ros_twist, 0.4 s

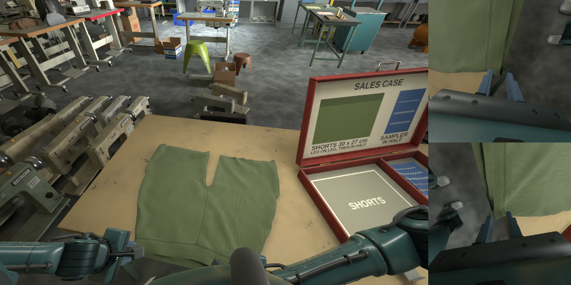R 272 -60 41, 38 -1 -93, 93 -4 38, 29. L 281 283 42, 37 -3 -93, -93 5 -37, 29. Base. Head 8 42. Camera 112 12 650, 74 10 -67, 14 -99 0

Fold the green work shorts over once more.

right_twist: {linear: {x: -0.011, y: -0.018, z: 0.119}, angular: {x: 0.01, y: 0.31, z: 0.01}}
right_gripper: {position: 0.034}
left_twist: {linear: {x: -0.011, y: 0.017, z: 0.119}, angular: {x: 0.01, y: 0.29, z: 0.02}}
left_gripper: {position: 0.035}
cmd_vel: {linear: {x: 0.000, y: 0.000}, angular: {z: 0.000}}
head: {pan: 0.00, tilt: 0.00}
